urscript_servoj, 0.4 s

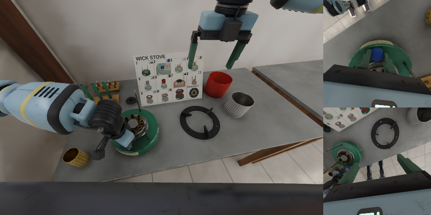R joints 143 30 -93 89 -66 101 -119, 499 -146 373, 0 0 -100, 0 -100 0, 110. L joints 123 40 -113 131 -98 73 -119, 355 156 91, 0 1 -100, 50 87 1, 33. Torso joints 419. Base. Camera 184 1 542, 64 0 -77, 1 -100 0
servoj([2.4886, 0.5296, -1.6168, 1.5590, -1.1581, 1.7659, -2.0817]) # right
rq_move(0) # right
servoj([2.1385, 0.7028, -1.9720, 2.2930, -1.7158, 1.2781, -2.0705]) # left
rq_move(178) # left
set_torso([0.419])
set_base([0.000, 0.000, 0.0000])

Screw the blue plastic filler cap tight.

servoj([2.1392, 0.7037, -1.9726, 2.2937, -1.7156, 1.2779, -2.0802]) # left
rq_move(143) # left
set_base([0.000, 0.000, -0.0002])
